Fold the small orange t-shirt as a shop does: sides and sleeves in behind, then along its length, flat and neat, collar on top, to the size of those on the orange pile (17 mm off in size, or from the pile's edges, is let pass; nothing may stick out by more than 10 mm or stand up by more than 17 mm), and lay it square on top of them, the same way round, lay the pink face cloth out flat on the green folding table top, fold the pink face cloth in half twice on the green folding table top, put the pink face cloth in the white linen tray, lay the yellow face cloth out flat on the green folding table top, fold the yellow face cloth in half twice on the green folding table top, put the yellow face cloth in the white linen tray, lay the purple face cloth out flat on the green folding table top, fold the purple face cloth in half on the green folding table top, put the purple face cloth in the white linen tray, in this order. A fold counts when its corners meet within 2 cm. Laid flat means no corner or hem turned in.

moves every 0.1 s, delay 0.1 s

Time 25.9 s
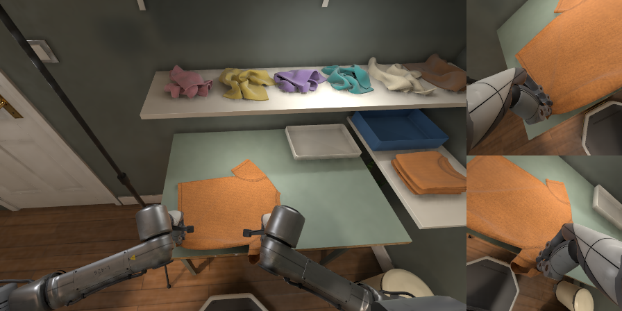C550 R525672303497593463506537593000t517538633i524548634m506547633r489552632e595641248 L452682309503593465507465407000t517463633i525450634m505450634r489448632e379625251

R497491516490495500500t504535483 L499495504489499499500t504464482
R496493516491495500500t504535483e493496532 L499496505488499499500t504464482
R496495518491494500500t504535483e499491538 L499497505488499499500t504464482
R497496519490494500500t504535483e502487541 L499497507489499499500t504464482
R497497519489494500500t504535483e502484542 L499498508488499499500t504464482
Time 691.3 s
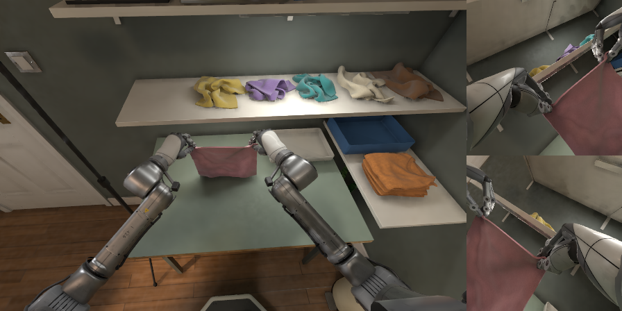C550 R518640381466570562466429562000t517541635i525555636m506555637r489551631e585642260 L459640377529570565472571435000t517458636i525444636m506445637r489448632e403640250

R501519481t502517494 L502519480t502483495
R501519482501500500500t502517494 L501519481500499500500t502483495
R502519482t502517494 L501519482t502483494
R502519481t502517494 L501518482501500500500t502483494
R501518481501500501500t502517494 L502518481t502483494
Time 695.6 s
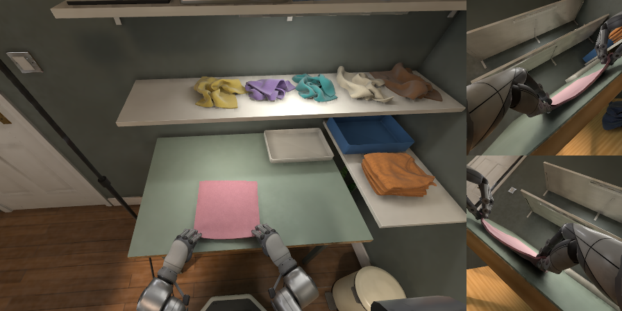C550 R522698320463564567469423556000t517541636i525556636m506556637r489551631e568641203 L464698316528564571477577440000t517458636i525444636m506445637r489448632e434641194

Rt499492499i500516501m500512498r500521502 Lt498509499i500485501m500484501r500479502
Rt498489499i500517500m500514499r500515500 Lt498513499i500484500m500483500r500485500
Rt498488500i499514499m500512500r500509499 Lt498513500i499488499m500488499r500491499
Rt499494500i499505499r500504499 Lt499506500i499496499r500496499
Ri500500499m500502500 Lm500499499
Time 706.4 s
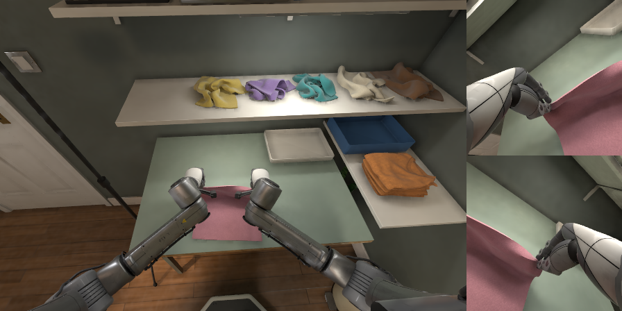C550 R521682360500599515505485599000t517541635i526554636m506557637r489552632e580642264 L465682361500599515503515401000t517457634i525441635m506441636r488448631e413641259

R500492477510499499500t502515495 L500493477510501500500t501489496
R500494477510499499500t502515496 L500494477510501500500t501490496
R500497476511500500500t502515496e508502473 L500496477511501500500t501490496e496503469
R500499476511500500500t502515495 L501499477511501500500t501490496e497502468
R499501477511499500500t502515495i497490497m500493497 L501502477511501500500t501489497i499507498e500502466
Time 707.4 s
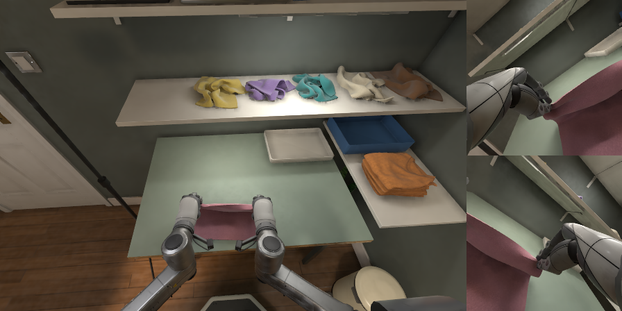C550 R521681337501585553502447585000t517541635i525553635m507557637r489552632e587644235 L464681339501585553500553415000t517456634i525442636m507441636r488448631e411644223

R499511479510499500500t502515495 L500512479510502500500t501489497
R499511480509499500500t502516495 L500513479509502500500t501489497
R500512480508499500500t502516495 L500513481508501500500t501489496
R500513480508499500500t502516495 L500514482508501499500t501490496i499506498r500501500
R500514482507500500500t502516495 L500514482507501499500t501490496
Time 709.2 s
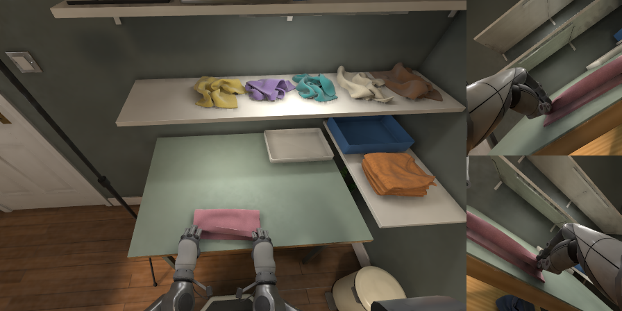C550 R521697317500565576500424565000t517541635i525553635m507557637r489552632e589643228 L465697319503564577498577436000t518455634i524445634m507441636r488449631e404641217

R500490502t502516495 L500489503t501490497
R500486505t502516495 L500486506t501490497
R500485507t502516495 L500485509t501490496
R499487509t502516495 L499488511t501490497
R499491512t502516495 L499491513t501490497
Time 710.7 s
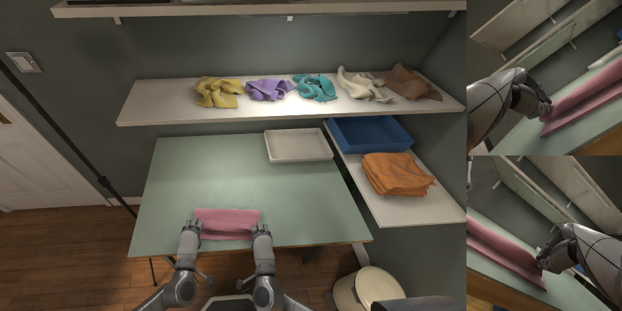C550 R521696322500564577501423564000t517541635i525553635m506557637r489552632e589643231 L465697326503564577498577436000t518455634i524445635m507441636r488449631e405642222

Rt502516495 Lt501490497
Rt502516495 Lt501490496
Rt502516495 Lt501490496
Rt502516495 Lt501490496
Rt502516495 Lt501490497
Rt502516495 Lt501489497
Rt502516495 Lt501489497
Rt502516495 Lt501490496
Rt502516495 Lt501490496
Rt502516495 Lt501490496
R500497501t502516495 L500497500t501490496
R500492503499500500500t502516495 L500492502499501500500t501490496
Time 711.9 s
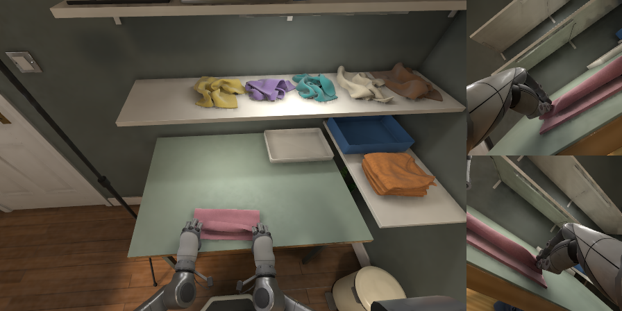C550 R521697322500564577500423564000t517541635i525553635m506557637r489552632e589643231 L465697325503564577498577436000t518455634i524445635m507441636r488449631e405642222

R500486506498500499500t502516495 L500486506498501500500t501490496
R500482509498500500500t502516495 L500481509498500501500t501489496i500504498
R500481512498500500500t502516495 L500479511498500501500t501489497
R501481513497500500500t502516495 L501480513497500500500t501489497
R500483514497500500500t502516495 L500482514497500500500t501489497
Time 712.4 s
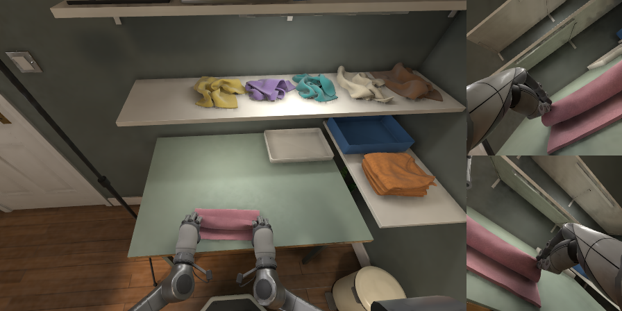C550 R521691325500567574500426567000t517541635i525553635m506557637r489552632e590643231 L465691329503567574497575433000t518455634i524446634m507441636r488449631e404641221

R500485515498500500500t502516495 L500484514498500500500t501490496e507502498
R500486517498501500500t502516495 L500485516497500500500t501490496e509503500
R500487518497500500500t502516495 L500487518497500500500t501490496e510504504
R500488521496500500500t502516495 L500488521497500500500t501490496e512505507
R501489524495500500500t502516495 L501488524496500500500t501490496e514505511
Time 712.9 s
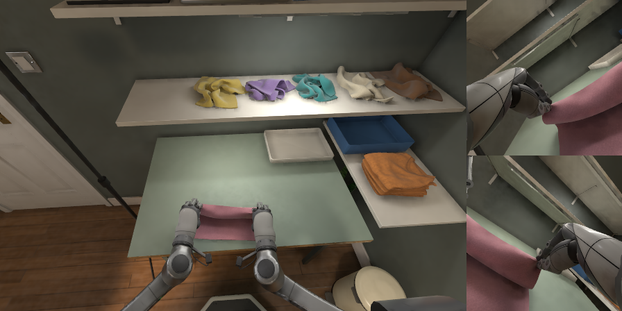C550 R521682336501572570500430572000t517541636i525553635m506557637r489552632e590643233 L465682338503572570497570428000t518455634i525445634m507441636r488449631e408643221

R500490524496500500500t502516495 L501490524496500501500t501489496
R500491521497500500500t502516495 L500492520497500501500t501489497
R500496513498500500500t502516495 L500496513498499500500t501489497
R500501503t502516495 L500501504t501489496
R500509495501500500500t502516495 L500509495501500500500t501490496
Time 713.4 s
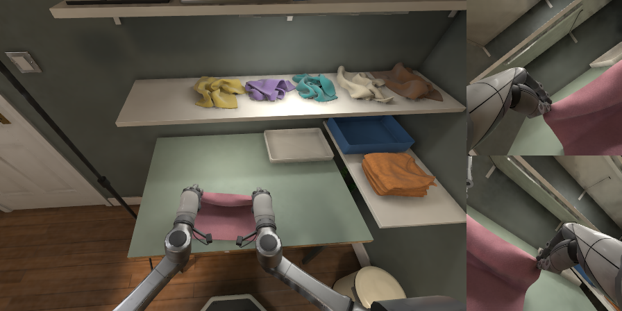C550 R521678347500577564500436577000t517540636i525553635m506557637r489552632e587644239 L465678350503576565497565424000t518455634i525445635m507441636r488449631e414645226

R501518489502500500500t502516495 L500517489502500500500t501490496
R501521486503500500500t502516495e503500499 L500521486503500500500t501489496
R500518485503500500500t502516495e503499499 L500519484503500500500t501489496
R499515483504500500500t502516495e502499497 L499515483504500500500t501489496
R500513480505500500500t502516495 L500512481505501499500t501489496
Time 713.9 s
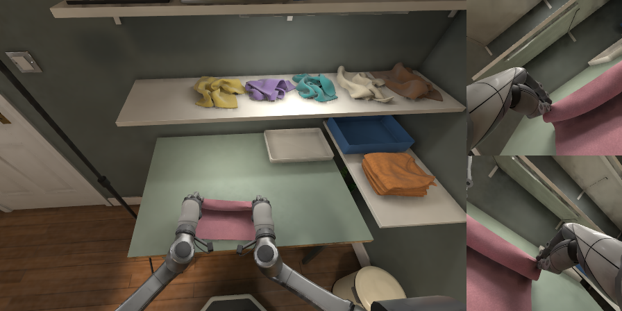C550 R521687342501574567500433574000t517541636i525553635m506557637r489552632e588644238 L465687345502574568497568426000t518455634i525445635m507441636r488449631e411644226

R500511479505500500500t502516495 L500511479505501499500t501489496
R500509479505500500500t502516495 L500510478505500500500t501489496
R500510478505500500500t502516495 L500510478504500500500t501490496
R501510479504500500500t502516495 L500510480503500500500t501490496
R500509481t502516495 L500509481503500500500t501490496
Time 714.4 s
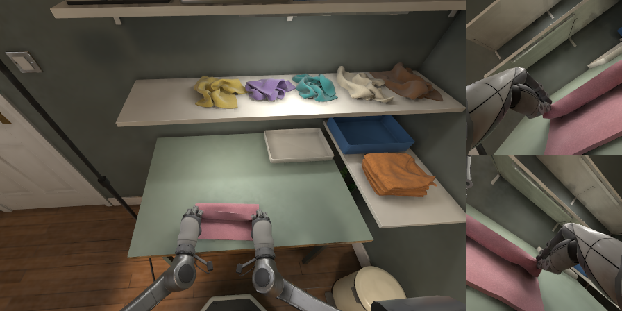C550 R521693331501567574500426567000t517541636i525553635m506557637r489552632e588644235 L465693334503567574497574433000t518455634i525445634m507441636r488449631e406643224

R500508483502500500500t502516495 L500508483t501489497
R500506486t502516495 L499506486501500500500t501489497
R500504489t502516495 L500505489501500500500t501489496
R500502492t502516495 L500503492t501490496
R500501496t502516495 Lt501490496
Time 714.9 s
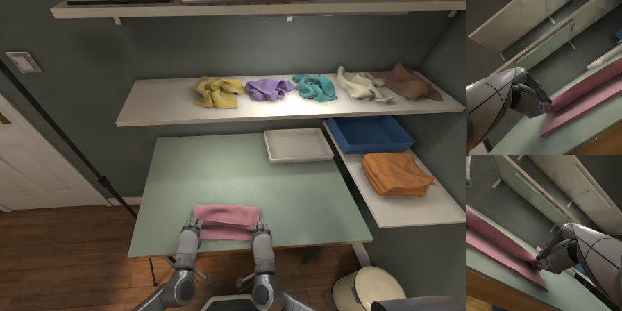C550 R521697323501565576500424565000t517541636i525553635m506557637r489552632e588644232 L465697326503564577497577436000t518455634i525445635m507441636r488449631e406642222

Rt502516495 L500499499t501490496
Rt502516495 Lt501490496
Rt502516495 Lt501489496
Rt501513495i498494498m500495497r500502500 Lt500492497i499503499m499505498r500498500
Rt500503497i501507501m501504498r500509500 Lt499502500i500494501m500497499r500490501
R500498498t499491499i501516501m500512498r500522502 L500498498t498513500i501486501m500488499r500483501
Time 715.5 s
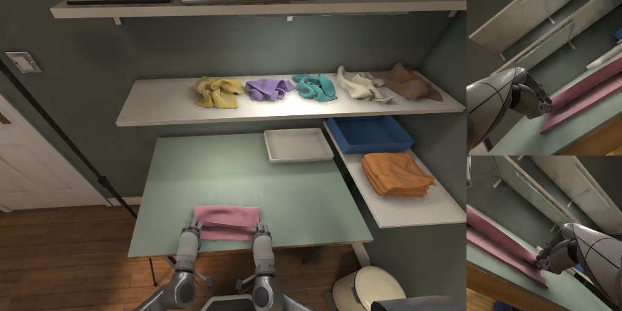C550 R521697322501565576500424565000t517540635i525553635m506557637r489553631e588644231 L465697325503564577497577436000t518455634i525445635m506441636r488447631e405642221

R500496497t498487500i500515500m500516499r500517500 L500496497t497517500i500483500m500486499r500479501
R500496494t498487500i499516498m500513500r500509499 L500496494t498515500i500487500m500489500r500487499
R500497491i499509499r500505499 L500497491t499507500r500494499
R500498488i500505500 L500498488m500499500
R501499486 L500499486
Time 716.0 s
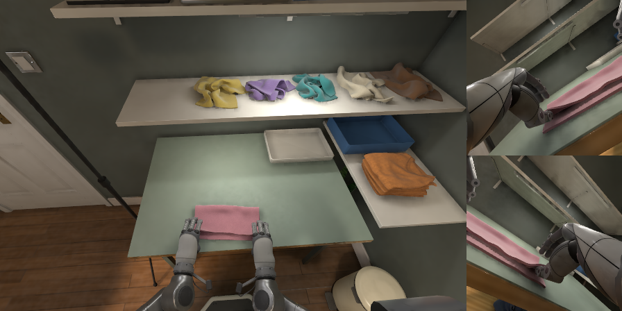C550 R521696320501565576500424565029t515528634i525573635m507574635r489572631e589643229 L464696323503564576497577436029t515472634i525427635m507426635r488426631e405641219

R501500483 L499499483
R500500482 L499500482
R500499482 L500499481
R500497481 L500497481
R500494483 L499494483
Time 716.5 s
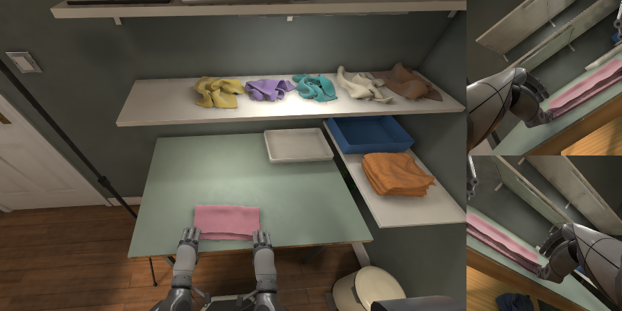C550 R521696311501565576500424565031t515527634i525574635m507574635r489575632e590642224 L464696313503564576497577436030t515473634i525426635m507426635r488426631e403640213

R500490486 L499490486
R500486489 L500486490
R500484493 L500485493
R500487496 L500487496
R500494498
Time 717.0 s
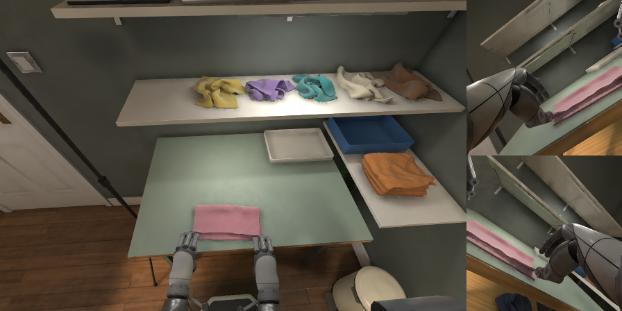C550 R521689305501565576500424565031t515527634i525574635m507574635r489575632e592640218 L464689308503564576497576436030t515473634i525426635m507426635r488426631e400637207

R500499500501500500500
R500500500
hold
L500499499
R500499500499500500500t500501500i500498500m500498500r500497500 L500499500t500499500i500501500m500501500r500501500
R501497503496499500500t501504500i500495500m500495500r500494500 L500497503497500500500t501496500i500504500m500505500r500505500e503500494
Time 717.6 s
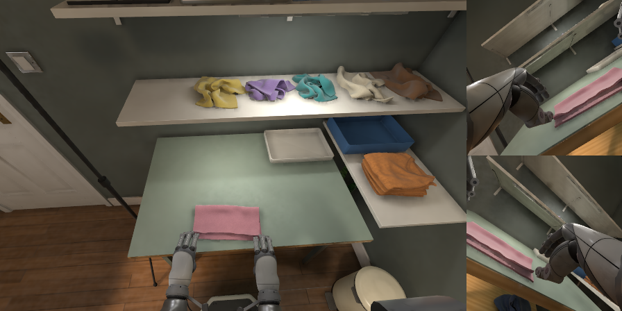C550 R521689304501564577500423564031t515527634i525574635m507574635r489575632e593640218 L464689307503564577497577436030t515473634i525426635m507426635r488426631e400637206

R501495506493499500500i500495500r500494500 L500495506493500501500i500504500
R501493509490498500500i500495500m500495500r500494500 L501493509489501501500t501496500i500505500m500505500r500505500
R501492511487498500500t500503501i500495500m500495500r500494500 L501492511486502500500t500497500i500505500m500505500r500505500
R501493511486498500500i500494500m500495500r500494500 L501492511486502501500t500497500i500505500m500505500r500505500
R500494511486498500500t501504500i500494500m500495500r500494500 L501493511486501501500t500497500i500505500m500505500r500505500
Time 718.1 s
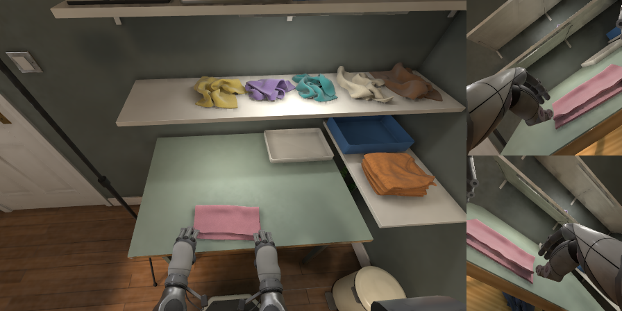C550 R521687308499574568498432574021t515531634i525568636m507568635r489567632e595639216 L464687311503574568496568426020t516468634i525432635m507432635r488432631e403637202

R500494510486497500500t501506500i500494500m500495500r500494500 L500494511487501501500t500497500i500505500m500505500r500505500
R501495510487498500500t501506500i500494500m500495500r500494500 L500494511487501501500t500497500i500505500m500505500r500505500
R500497510487498499500t501505500i500494500m500495500r500495499 L501496510486501501500t500497500i500505500m500505500r500505500
R499498510485498499500t501505500m500495500e498504515 L502499509485502502500t501497501i500505500m500505500r500505500
R499499510484498499500t501505500m500495500e500505522 L501501510483502503500t501496501i500505500m500504500r500504500
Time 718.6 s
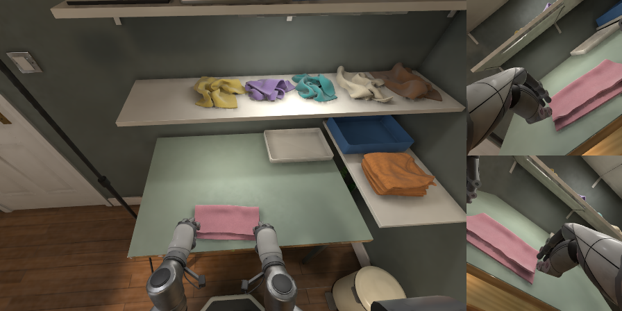C550 R521685313497590543494457590003t517539635i525557636m507559635r489556632e593639216 L464684317504590543492543410006t516463634i525440636m507441635r488441631e409639202

R499501510482498498500t501505500e499505527 L501502511482501503500t501496500
R500503510481498498500t500502499i499498499m500499499e498505532 L502503510481502502500t501494500
R500504509482498498500t501506498i499496498m500498499 L502504509481502502500
R500505508483498497500t501510496i499494497m500497498 L501505508482501503500t500495498i499503499m500502499
R499506507484498498500t501512496i499494498 L501506507484501503500t501491497i498505498m500503499
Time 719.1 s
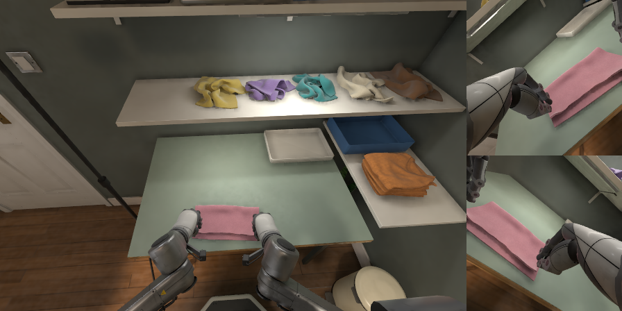C550 R521687317498599511489489599000t517544634i525555635m507555635r489555631e593642231 L465687321502599511488511401000t517457635i525445636m507445635r488445631e403641224

R499508505487498498500t501511497 L501507506487501502500t501489495i498507497m500503498
R500509503491499498500t501510497 L501509504491501501500t501489496
R500511501495500499500t501509496i498493497 L500511502495501500500t501490497e500499512
R500513500498500500500t501509496 L500513500498500500500t501490497e499500506
R500514499t501509496 L500513499t501490497
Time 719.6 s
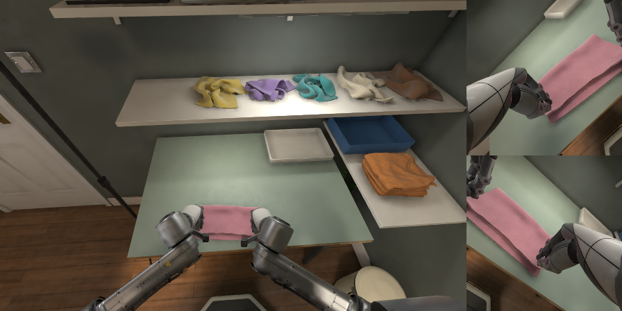C550 R521692319502599490487510599000t518546634i525555636m507554634r489555631e590643241 L465692322499599490486490402000t518455634i525445635m507446634r488445631e404642236

R500514499t501510497 L500513499t501490496
R500511499t501510497 L500511499t501490496
R500508499t501510497 L500509499t501491496
R500506499t501510496i498491497r500496500 L500506499t501491496i498508497m499504499r500504500
R500504499t501509496m499497499 L500504499t501491497
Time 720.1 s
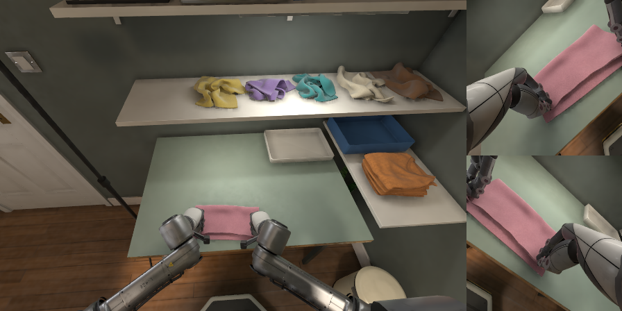C550 R521699319501599489487511599000t518546634i525555635m507554634r489555631e589643241 L465699323498599489486489402000t518454634i525445635m507446634r488445631e404642236

R501502499t501509496 L500502499t501490497
R501501499t501510497r500499500 L500501499t501490497
Rt501510497e503498504 Lt501490497
Rt501510496 Lt501490497
Rt501510496 Lt501490497
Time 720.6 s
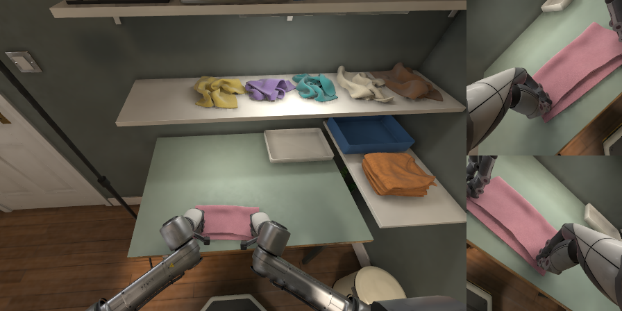C550 R521701319501599489487511599000t518545634i525554635m506553634r489551631e590643241 L465701323499599490486489402000t518455634i525446635m506447635r488449631e405642236

Rt501510496 Lt501490496
Rt501510496 Lt501490496
Rt501510496 Lt501490496
Rt501510497 Lt501490497
R500500498t501510497 Lt501490497
Rt501510497 Lt501490497
Rt501510496 Lt501490496
Rt501510496 Lt501490496
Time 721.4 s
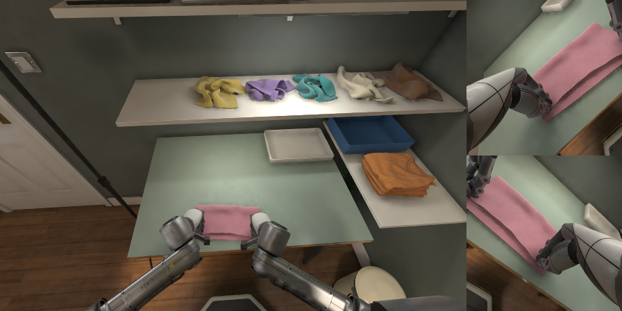C550 R521701319501599489487511599000t518545634i525554635m506553634r489551631e590643241 L465701323499599490486489402000t518455634i525446635m506447635r488449631e405642236

Rt501510496 Lt501490496
R500500499t501510496 L500500500t501490497
R500501499t501510497 L500501500t501490497
R500501498t501510497 L500501498t501490496
R500501496t501510497 L500500495t501490496
R501501494t501510496 L500500493t501490496
R501500493t501510496 L500500493t501490497
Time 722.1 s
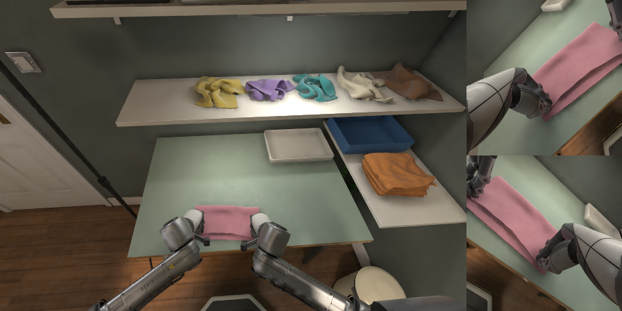C550 R521701318501599490487510599000t518545634i525554636m506553634r489551631e590643241 L465701322499599490486490402000t518455634i525446635m506448635r488449631e405642235

R501500492t501510496 L500500493t501490497
R502501492t501510497 L500500493t501490496
R501501494t501510497 L500500494t501490496
Rt501510497 Lt501490496
Rt501510496 Lt501491497
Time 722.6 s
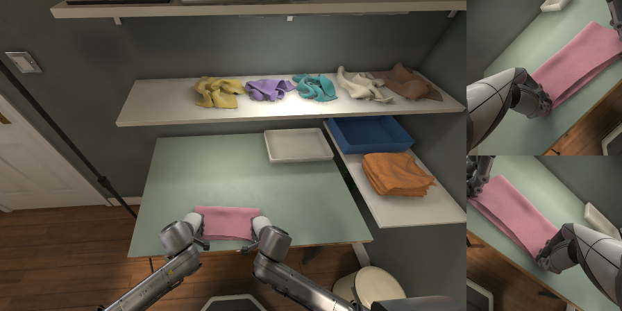C550 R521701316501599490487510599000t518546634i526554636m506553634r489551631e591643238 L465701319499599490486490402000t518455634i525446635m506448635r488449631e405642233

Rt501510496 Lt501490497
Rt501510496 Lt501490497
Rt501510496 Lt501490496
Rt501510497 Lt501490496
Rt501510497 Lt501490496
R501502499t501510497 L500501499t501491497
Rt501510496 L500502499t501491497
R500502498t501510496 L500502499t501491497
Rt501510496 Lt501491496
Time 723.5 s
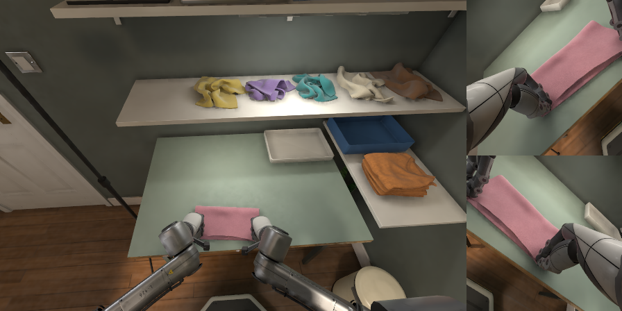C550 R521701316501599490487510599000t518546634i526554636m506553634r489551631e591643238 L465702319499599490486490402000t518454634i525446635m506448634r488449631e405642233

Rt501510496 Lt501491496
R501497498t501510496 L500496499t501491497
R501486498t501510497 L500485499t501490497
R500477499500499500500t501510497 L499475499501500500500t501490497
R500472500501497500500t501510496 L496469499502500500500t501490496
R500473499502494500500t501510496 L489469499504501500500t501490496e484493498
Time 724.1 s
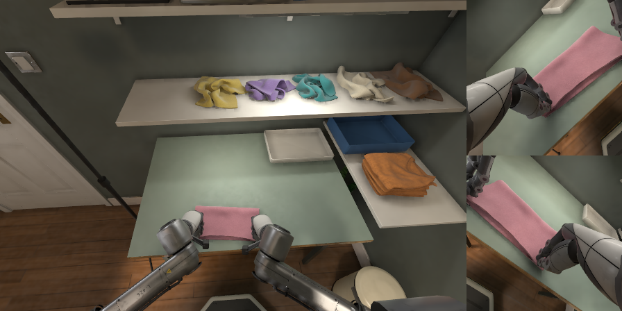C550 R521696315501599490486510598000t518546634i526554636m506553634r489551631e591643238 L465696319499600490486490401000t518455634i525446635m506448634r488449631e404642233

R500476499503490501500t501510496 L480470499508502499500t501490496e475489491
R500479500504486501500t501510496i498494497r500504500 L473472499511503498500t501490497i498506498m500501499r500496500
R501482499505484501500t501510496 L468475498512503498500t501490497
R501484499505484502500t501510497 L467476499512503498500t501491497
R501486499504485503500t501509497e526485513 L469477500512503498500t501491497i499507497
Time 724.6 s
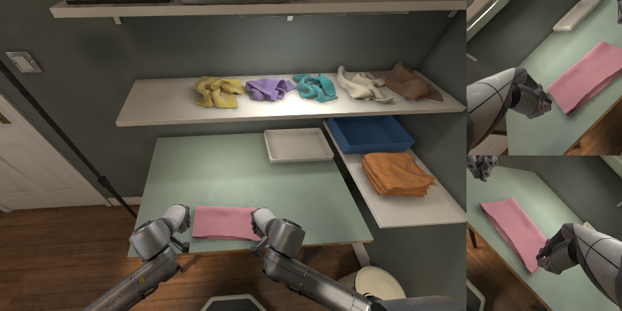C550 R522684316502600496469505595000t518546633i526554635m506553634r489553631e601639242 L455681319501600504483504402000t518454634i525445636m506447634r488447631e391635225

R501487500504486503500t501509497 L471479502511502497500t501491497
R500488501504486503500t501509497 L472481503511502497500t501491496
R500490501504486503500t501509497 L471481504511503498500t501491496
R500490500504486503500t501509497 L471482505510503498500t501491496
R500491500503487504500t501509497 L473484505510503497500t501491497
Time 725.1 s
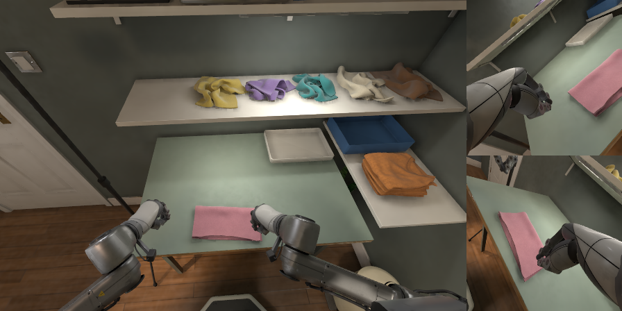C550 R521677317497600505441494581000t518546634i526555635m506553634r489555631e613631248 L437668322506596526478527406000t518454633i525445636m506447634r488445631e377624214

R499493500503488504500t501509497 L476486505509503498500t501491497
R499495500502490503500t501509497 L480489504507502498500t501491497
R500497500502493502500t501509497 L485493503506501498500t501491497
R501498500501496502500t501509496 L490496502t501491497
R500499499500498501500t501509496 L496497500502500500500t501491497
